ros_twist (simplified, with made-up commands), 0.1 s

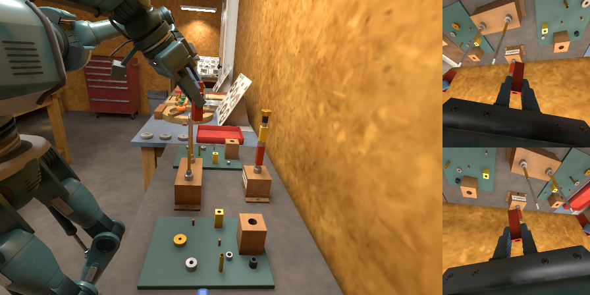R 489 -106 1101, 54 28 -79, -46 89 -1, 19. L 486 94 1097, 54 -28 -79, 47 88 0, 19. Base. Camera 507 -587 1203, 8 91 -40, 100 -6 7

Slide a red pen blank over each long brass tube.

right_twist: {linear: {x: -0.056, y: 0.122, z: 0.007}, angular: {x: -0.02, y: -0.01, z: 0.20}}
right_gripper: {position: 0.013}
left_twist: {linear: {x: -0.044, y: -0.134, z: 0.016}, angular: {x: 0.06, y: 0.00, z: -0.30}}
left_gripper: {position: 0.013}
cmd_vel: {linear: {x: 0.000, y: 0.000}, angular: {z: 0.00}}
